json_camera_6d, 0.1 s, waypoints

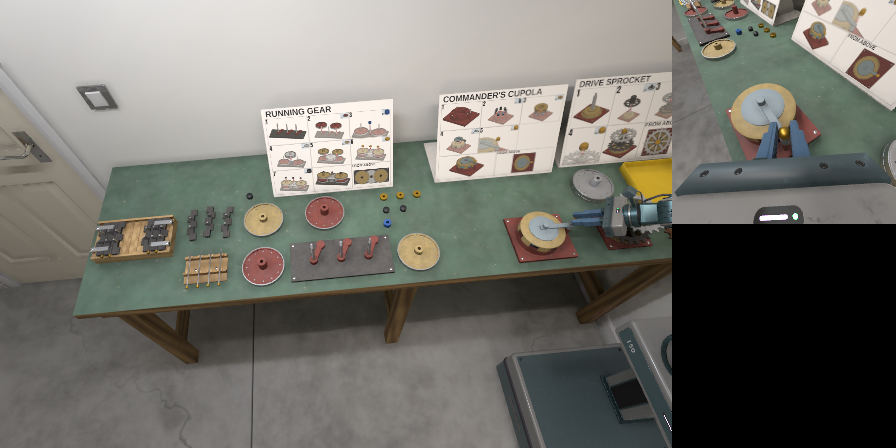R 724 -16 1197, -69 7 72, 41 -78 47, 17. Base. Camera 1127, -3 -53 -84
{"arm": {"position": [0.724, -0.016, 1.197], "rotation": [-0.594, -0.621, -0.511, 0.415, -0.781, 0.467], "gripper": 0.017}, "base": [0.000, 0.000, 0.000]}

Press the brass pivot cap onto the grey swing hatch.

{"arm": {"position": [0.724, -0.016, 1.198], "rotation": [-0.589, -0.627, -0.510, 0.417, -0.776, 0.473], "gripper": 0.000}, "base": [0.000, 0.000, 0.000]}
